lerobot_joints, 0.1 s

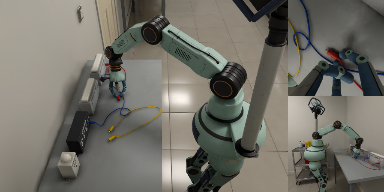R joints 32 60 70 21 63 38, 513 -243 17, -5 38 -93, 11 -92 -38, 25, tips 0 28 102, 16 8 146, -11 9 145. Torso joints 322. Base. Camera 272 828 982, 6 -74 -67, -100 -5 -4
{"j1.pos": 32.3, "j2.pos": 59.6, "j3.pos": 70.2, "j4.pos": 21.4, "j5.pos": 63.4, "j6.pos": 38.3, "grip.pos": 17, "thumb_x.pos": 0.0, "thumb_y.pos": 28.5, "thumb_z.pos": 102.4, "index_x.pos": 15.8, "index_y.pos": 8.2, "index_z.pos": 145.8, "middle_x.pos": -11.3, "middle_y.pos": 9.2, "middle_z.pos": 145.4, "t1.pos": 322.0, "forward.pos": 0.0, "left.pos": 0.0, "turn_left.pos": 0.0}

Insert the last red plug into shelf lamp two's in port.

{"j1.pos": 32.3, "j2.pos": 59.8, "j3.pos": 70.1, "j4.pos": 21.3, "j5.pos": 63.3, "j6.pos": 38.3, "grip.pos": 0, "thumb_x.pos": 0.0, "thumb_y.pos": 28.4, "thumb_z.pos": 102.5, "index_x.pos": 0.8, "index_y.pos": 1.3, "index_z.pos": 141.4, "middle_x.pos": 3.4, "middle_y.pos": -2.6, "middle_z.pos": 139.1, "t1.pos": 321.7, "forward.pos": 0.0, "left.pos": 0.0, "turn_left.pos": 0.0}
